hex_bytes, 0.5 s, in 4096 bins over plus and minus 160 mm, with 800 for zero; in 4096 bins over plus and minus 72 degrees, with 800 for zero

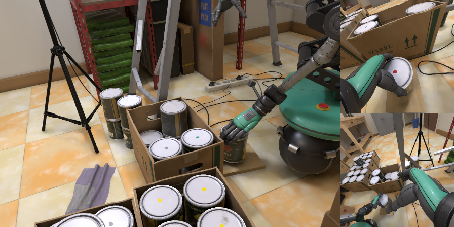R 226 249 1137, 4 65 -76, -100 8 2, 96, tips 15 -12 123, 21 106 124, 4 106 125, -13 107 122, -28 104 102. L 217 648 887, -16 94 31, 88 -1 47, 96, tips 14 2 125, 20 -117 117, 6 -116 119, -14 -112 118, -28 -111 97. Camera 791, -4 52 86, 100 8 0

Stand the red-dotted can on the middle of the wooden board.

8008008008008008000008008008008008008008008008008008008008008008007AE7FF8E88008008001398008008008008008008008008008077DF7F8800800800
